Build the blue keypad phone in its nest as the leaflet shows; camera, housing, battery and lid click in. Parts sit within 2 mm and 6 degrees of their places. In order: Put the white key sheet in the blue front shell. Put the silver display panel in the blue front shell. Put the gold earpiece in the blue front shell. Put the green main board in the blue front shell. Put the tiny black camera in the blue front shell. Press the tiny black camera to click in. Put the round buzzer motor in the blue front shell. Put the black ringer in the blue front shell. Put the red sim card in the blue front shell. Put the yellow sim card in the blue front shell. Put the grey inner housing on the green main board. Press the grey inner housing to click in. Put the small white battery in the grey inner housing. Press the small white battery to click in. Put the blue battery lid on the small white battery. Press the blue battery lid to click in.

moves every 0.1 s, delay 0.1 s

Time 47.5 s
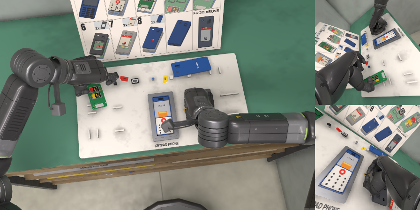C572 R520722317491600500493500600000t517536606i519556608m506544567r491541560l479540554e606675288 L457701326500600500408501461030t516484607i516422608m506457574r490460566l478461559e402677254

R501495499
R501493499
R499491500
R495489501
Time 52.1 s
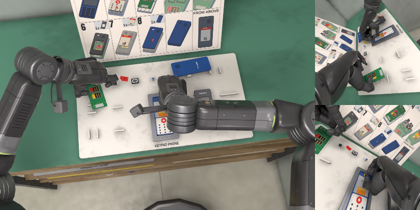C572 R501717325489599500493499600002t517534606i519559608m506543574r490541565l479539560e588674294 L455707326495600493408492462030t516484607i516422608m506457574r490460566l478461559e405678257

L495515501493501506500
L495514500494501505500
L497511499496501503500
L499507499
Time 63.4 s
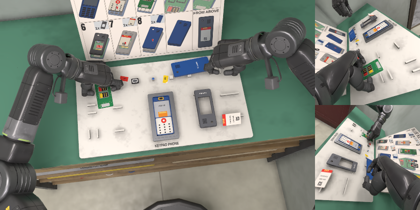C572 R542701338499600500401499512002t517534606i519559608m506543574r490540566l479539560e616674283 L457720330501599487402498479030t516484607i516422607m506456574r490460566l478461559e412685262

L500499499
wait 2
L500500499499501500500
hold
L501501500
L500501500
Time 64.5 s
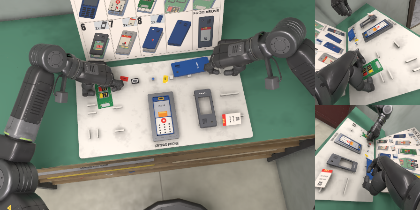C572 R542701338499600500401499512002t517534606i519559608m506543574r490540566l479539560e616674283 L457721330501599486402498480030t516484607i516422607m506456574r490460566l478461559e413685262

hold
L500500499500500499500
hold
hold
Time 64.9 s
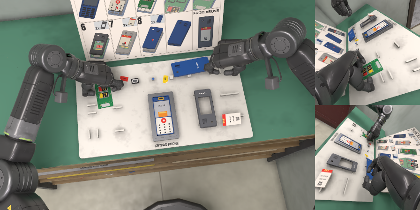C572 R542701338499600500401499512002t517534606i519559608m506543574r490540566l479539560e616674283 L457721330501599486402499480030t516484607i516422607m506456574r490460566l478461559e413686262

hold
L500501499500500501500
hold
hold
hold
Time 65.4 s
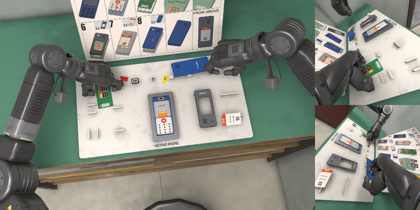C572 R542701338499600500401499512002t517534606i519559608m506543574r490540566l479539560e616674283 L457721330501599486402498480030t516484607i516422607m506456574r490460566l478461559e413686262

hold
Lt500495500i500505501
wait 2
Lt500501499i500505500
L498500498t500500499i500502499
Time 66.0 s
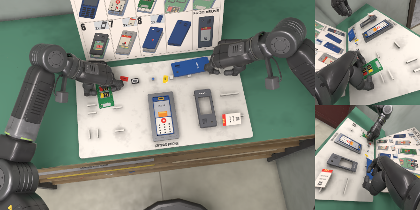C572 R542701338499600500401499512002t517534606i519559608m506543574r490540566l479539560e616674283 L458721330501599486402498480025t516480607i516425608m506456574r490460566l478461559e413686262

Lt500498499i500503499m500500497r500499498l501500498
Lr500500497
Lt500497500m500500497l501500497
Lm500500497r500500497
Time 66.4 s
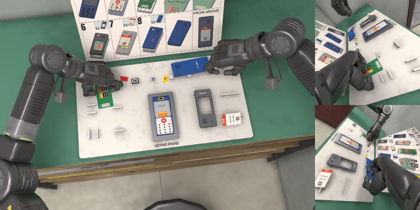C572 R542701338499600500401499512002t517534606i519559608m506543574r490540566l479539560e616674283 L457721330501599486402498480025t516481606i516425607m506456571r490460563l479461558e412686262

Lm500500497r500500497l500500498
Lm500500497l500500498
L500498499m500500497r500499498l500499498
hold
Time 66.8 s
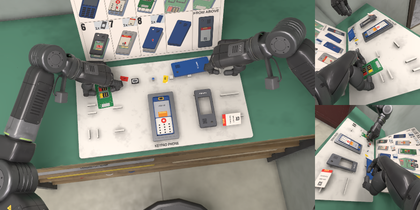C572 R542701338499600500401499512002t517534606i519559608m506543574r490540566l479539560e616674283 L457721330501599486402498480025t516481607i516425607m506456567r490460560l479461555e412686262

L500495499
L500492499r500499499l500499499
L502490498
L505490497
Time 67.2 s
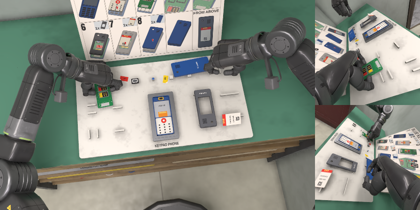C572 R542701338499600500401499512002t517534606i519559608m506543574r490540566l479539560e616674283 L457719330501599486402498480025t516481607i516425607m506456566r490459559l478459554e412685262

L511489494
L521489490500501500500
L530490485500502500500
L538492481500502500500
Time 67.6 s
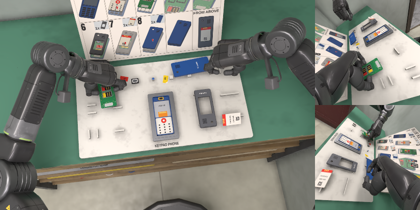C572 R542701338499600500401499512002t517534606i519559608m506543574r490540566l479539560e616674283 L463715327500599486402498481025t516481607i516425607m506456566r490458559l478459553e413684263

L544493479500502500500
L547496477500503500500e509501506
L548497477500503500500e511501507
L546498477500502499500t501497499m500499500e512502508
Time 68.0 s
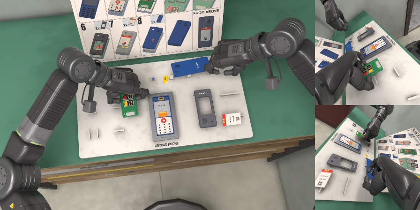C572 R542701338499600500401499512002t517534606i519559608m506543574r490540566l479539560e616674283 L482713319499599486401497484024t516480607i516426607m506456566r490458559l478459553e416685265

L542499479499502499500
L537499482
L528500486500502500500i500503499
L518501490
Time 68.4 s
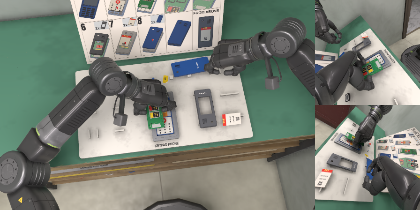C572 R542701338499600500401499512002t517534606i519559608m506543574r490540566l479539560e616674283 L499713311499599485401497487025t517480607i516426607m506455566r490458559l478459553e421686268

L509502494
L502503497
L499503499500500499500
hold
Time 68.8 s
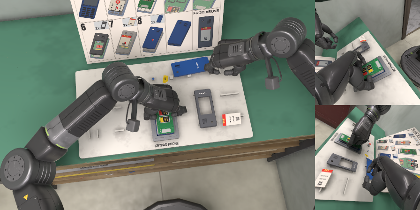C572 R542701338499600500401499512002t517534606i519559608m506543574r490540566l479539560e616674283 L503715310499599486401497488025t517480607i516426607m506455566r490458559l478459553e422687268

hold
hold
hold
hold
hold
L499499499
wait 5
L498501499498501500500
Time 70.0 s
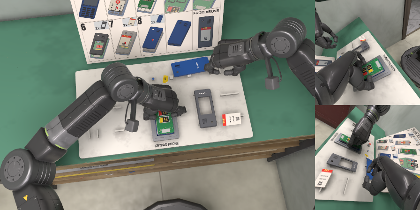C572 R542701338499600500401499512002t517534606i519559608m506543574r490540566l479539560e616674283 L502715310500599486401498488025t517480607i516426607m506455566r490458559l478459553e422687268

L498503499497502500500
L499503499
L499502499
L499501499
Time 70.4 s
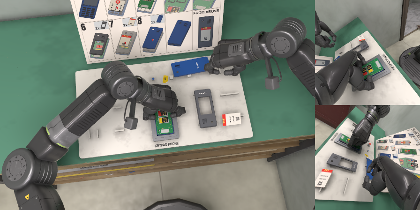C572 R542701338499600500401499512002t517534606i519559608m506543574r490540566l479539560e616674283 L502716310499598483401498490025t517480607i516426607m506455566r490458559l478459553e423688268

hold
hold
hold
L500499499
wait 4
L500498499
L500498500500500501500
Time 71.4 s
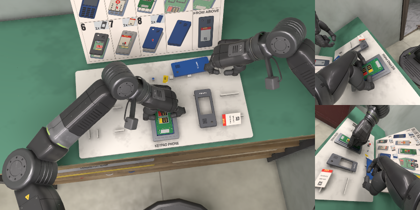C572 R542701338499600500401499512002t517534606i519559608m506543574r490540566l479539560e616674283 L502717310499599483401497490025t517480607i516426607m506455566r490458559l478459553e423688268

hold
hold
hold
Lt499498500i500502500
Lt500499500i500501500
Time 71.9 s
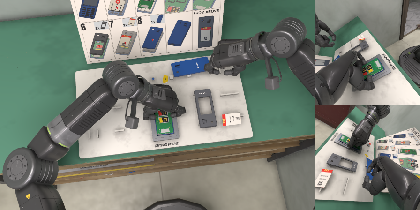C572 R542701338499600500401499512002t517534606i519559608m506543574r490540566l479539560e616674283 L502717310498598483401496490025t516480607i516426607m506455566r490458559l478459553e423688269

Lt499501500i500499500
Lt499502501i500498500
Lt500503501i499497500
Lt501502500i500498500m500500502r500500501l500501501
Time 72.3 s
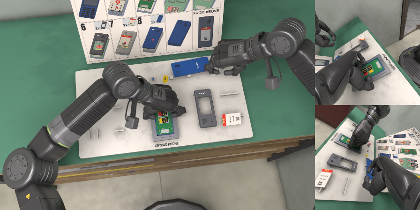C572 R542701338499600500401499512002t517534606i519559608m506543574r490540566l479539560e616674283 L502716310498598483401496490028t516482608i516424607m506455566r490458559l478459553e423688269

Lm500501505r500501504
Lt500501499m500501505r500501505l500500502
Lm500501505r500501505l500500502
Lr500500502
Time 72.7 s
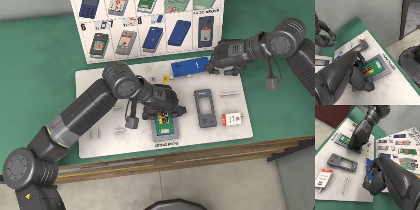C572 R542701338499600500401499512002t517534606i519559608m506543574r490540566l479539560e616674283 L502716310498598483401497490029t516483607i516423608m506457572r490460564l478460555e423688269

Lm500500502r500500502l500500502
hold
Lm500500501l500500502
L499498499t500494500i500506500l501501503
L499495499t501489500i501511500
L494492503t501489500i501512500l501501501
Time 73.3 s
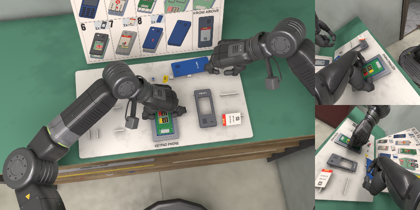C572 R542701338499600500401499512002t517534606i519559608m506543574r490540566l479539560e616674283 L502716310498598483401496490024t516480607i516426608m506457574r490460566l478460559e423687269

L486491509501500499500t501492499i501511500
L475493517502500499500t501496500i501505500
L466495523503499499500t501497500i501504500
L461497528503499499500t500502500
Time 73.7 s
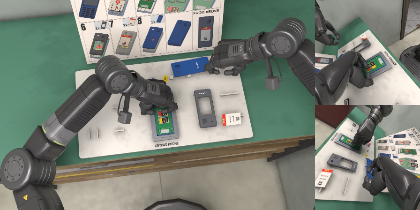C572 R542701338499600500401499512002t517534606i519559608m506543574r490540566l479539560e616674283 L495714315499599484401498490008t517470607i518438608m506457574r490460566l479461559e421686268

L457499531503499499500t499502499i500505499m500500498r500500498l500500498e495492499
L457499532503499499500t500498500i499500500m500499500r500500501l500500501
L458498530504499499500t500496500r500500501l500500501
L463499526t500498500i500499500l500500501
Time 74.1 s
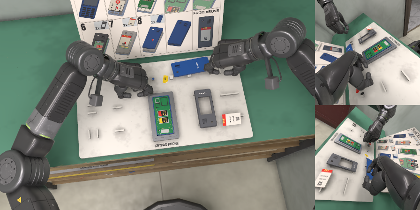C572 R542701338499600500401499512002t517534606i519559608m506543574r490540566l479539560e616674283 L478713328501599488401500488006t517470606i518440608m506457573r490460566l479461559e419683267

L470499521503499500500t500499499i500502499m500500499r500500499l500500499
L480500514t500499500i500500499m500500501r499500500l501500500
L490500506i500499500r499500500
L497500501m500500501r500500501
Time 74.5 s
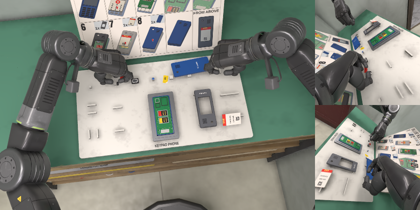C572 R542701338499600500401499512002t517534606i519559608m506543574r490540566l479539560e616674283 L466714337502600492401501487005t517468606i518440607m506456574r490460566l479461560e421682268

hold
hold
L500499499
hold
Lr500500499
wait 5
L500499499502497501500
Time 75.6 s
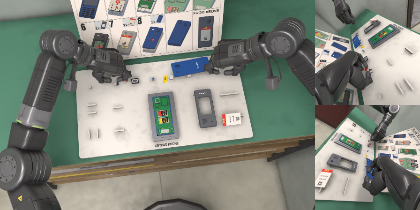C572 R542701338499600500401499512002t517534606i519559608m506543574r490540566l479539560e616674283 L466714337502600492401501487004t517467606i518439607m506456574r490460566l479461560e421682269

L500499498505494501500
L500500497508490502500
L500500497509486503500
L500499497511483505500
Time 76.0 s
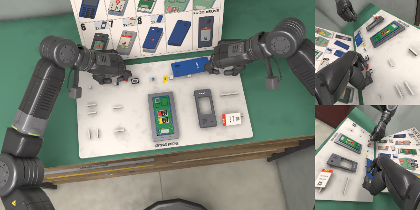C572 R542701338499600500401499512002t517534606i519559608m506543574r490540566l479539560e616674283 L466714337499600501404499473005t517467606i518439607m506456574r490460566l479461560e414684264

L501499497513480506500e477498482
L502499496515478508500
L503499496515477510500
L504500497514475512500
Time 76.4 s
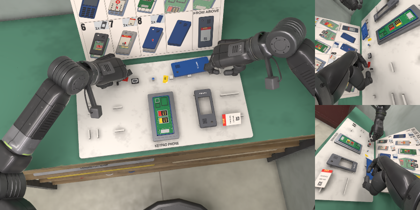C572 R542701338499600500401499512002t517534606i519559608m506543574r490540566l479539560e616674283 L466714336484597518417496445005t517467606i518439607m506456574r490460566l479461560e406682257

L504500499513474513500
L504500499512473515500
L504500500511473516500
L504499500510473517500
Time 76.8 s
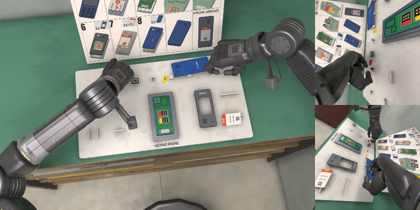C572 R542701338499600500401499512002t517534606i519559608m506543574r490540566l479539560e616674283 L467714337456587523444493417005t517467606i518439607m506456574r490460566l479461560e410680261

L504499501508474518500
L503499501505476517500
L502500501503477517500
L501500500502479515500
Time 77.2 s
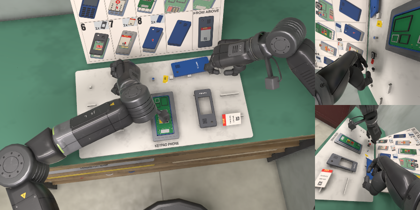C572 R542701338499600500401499512002t517534606i519559608m506543574r490540566l479539560e616674283 L467714337431572509478491403005t517467606i518439607m506456574r490460566l479461560e425679271

L502500500501483513500
L501500500500487510500
L500500500499490508500
L499500500499493505500
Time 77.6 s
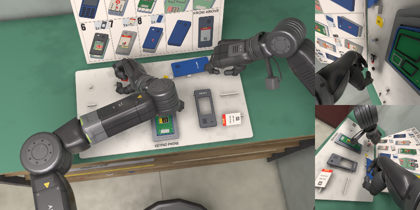C572 R542701338499600500401499512002t517534606i519559608m506543574r490540566l479539560e616674283 L468714337421561495499490401005t517467606i518439607m506456574r490460566l479461560e437678276

hold
hold
hold
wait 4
L499496499t500506500i499494500
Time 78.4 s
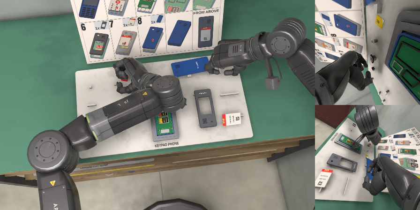C572 R542701338499600500401499512002t517534606i519559608m506543574r490540566l479539560e616674283 L468714337420559492502489401005t517467606i518439607m506456574r490460566l479461560e439678276

L499492499501500499500t500509500i499492500
L498487499501500496500i499493500
L496483498501500493500e491490498
L494480498501499490500
